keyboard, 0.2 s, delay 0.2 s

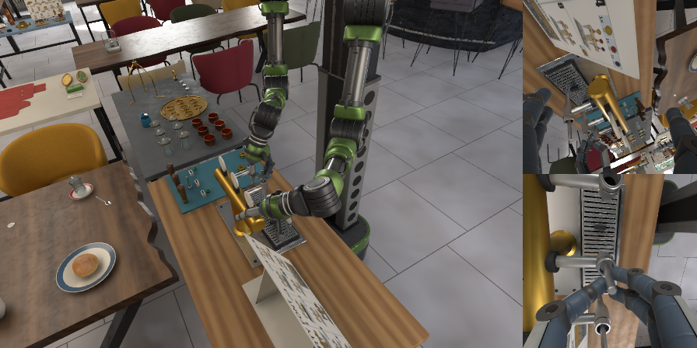R -56 772 882, 11 99 10, 78 -15 60, 0, tips 0 -9 146, 12 10 147, -12 5 145. L -52 710 613, -37 84 40, -93 -35 -11, 126, tips 0 75 146, 12 -74 147, -12 -74 147. Base. Camera 1003, -5 66 75, 100 8 0

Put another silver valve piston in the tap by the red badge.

-
